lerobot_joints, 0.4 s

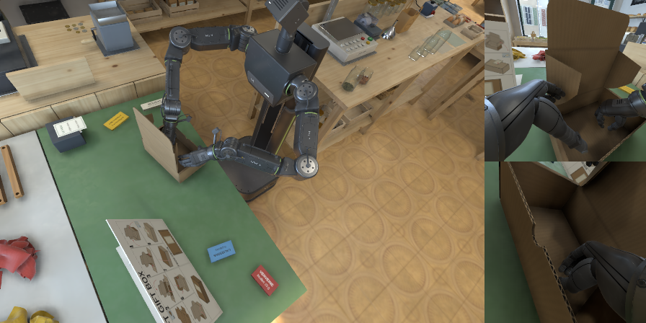R joints 93 24 -122 84 81 -31 27, 565 -57 15, -10 -8 -99, 74 66 -12, 10, tips 13 27 105, 18 49 105, 3 52 105, -10 52 102, -23 54 92. L joints 57 52 -64 109 58 -41 76, 556 94 148, 2 -71 -70, -100 -4 1, 81, tips 13 11 103, 17 -86 104, 4 -89 105, -11 -90 102, -23 -85 87. Torso joints 690. Base. Camera 842 604 1036, -43 -34 -84, -79 59 16
{"right_j1.pos": 92.5, "right_j2.pos": 24.4, "right_j3.pos": -122.2, "right_j4.pos": 84.4, "right_j5.pos": 81.0, "right_j6.pos": -31.3, "right_j7.pos": 27.2, "right_grip.pos": 13, "right_thumb_x.pos": 13.0, "right_thumb_y.pos": 27.4, "right_thumb_z.pos": 104.6, "right_index_x.pos": 17.5, "right_index_y.pos": 48.8, "right_index_z.pos": 104.6, "right_middle_x.pos": 3.3, "right_middle_y.pos": 52.0, "right_middle_z.pos": 104.7, "right_ring_x.pos": -10.2, "right_ring_y.pos": 52.0, "right_ring_z.pos": 102.4, "right_little_x.pos": -23.3, "right_little_y.pos": 53.8, "right_little_z.pos": 91.8, "left_j1.pos": 57.2, "left_j2.pos": 51.6, "left_j3.pos": -64.3, "left_j4.pos": 108.8, "left_j5.pos": 57.6, "left_j6.pos": -41.2, "left_j7.pos": 76.0, "left_grip.pos": 100, "left_thumb_x.pos": 13.1, "left_thumb_y.pos": 11.0, "left_thumb_z.pos": 103.1, "left_index_x.pos": 17.3, "left_index_y.pos": -86.2, "left_index_z.pos": 104.3, "left_middle_x.pos": 3.6, "left_middle_y.pos": -89.4, "left_middle_z.pos": 104.9, "left_ring_x.pos": -11.0, "left_ring_y.pos": -90.0, "left_ring_z.pos": 102.4, "left_little_x.pos": -22.8, "left_little_y.pos": -85.3, "left_little_z.pos": 87.1, "t1.pos": 690.5, "forward.pos": 0.0, "left.pos": 0.0, "turn_left.pos": 0.0}

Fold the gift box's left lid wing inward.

{"right_j1.pos": 91.0, "right_j2.pos": 23.7, "right_j3.pos": -122.6, "right_j4.pos": 82.7, "right_j5.pos": 82.0, "right_j6.pos": -31.2, "right_j7.pos": 25.9, "right_grip.pos": 35, "right_thumb_x.pos": 13.1, "right_thumb_y.pos": 27.5, "right_thumb_z.pos": 104.6, "right_index_x.pos": 19.5, "right_index_y.pos": 73.8, "right_index_z.pos": 107.6, "right_middle_x.pos": 2.7, "right_middle_y.pos": 61.9, "right_middle_z.pos": 109.1, "right_ring_x.pos": -10.2, "right_ring_y.pos": 52.3, "right_ring_z.pos": 102.4, "right_little_x.pos": -23.2, "right_little_y.pos": 54.1, "right_little_z.pos": 91.8, "left_j1.pos": 58.3, "left_j2.pos": 41.9, "left_j3.pos": -63.7, "left_j4.pos": 99.5, "left_j5.pos": 49.4, "left_j6.pos": -44.5, "left_j7.pos": 82.2, "left_grip.pos": 100, "left_thumb_x.pos": 13.2, "left_thumb_y.pos": 11.0, "left_thumb_z.pos": 103.3, "left_index_x.pos": 18.2, "left_index_y.pos": -87.8, "left_index_z.pos": 104.8, "left_middle_x.pos": 3.6, "left_middle_y.pos": -89.3, "left_middle_z.pos": 104.9, "left_ring_x.pos": -10.9, "left_ring_y.pos": -90.0, "left_ring_z.pos": 102.4, "left_little_x.pos": -23.4, "left_little_y.pos": -88.0, "left_little_z.pos": 85.3, "t1.pos": 689.3, "forward.pos": 0.0, "left.pos": 0.0, "turn_left.pos": 0.0}
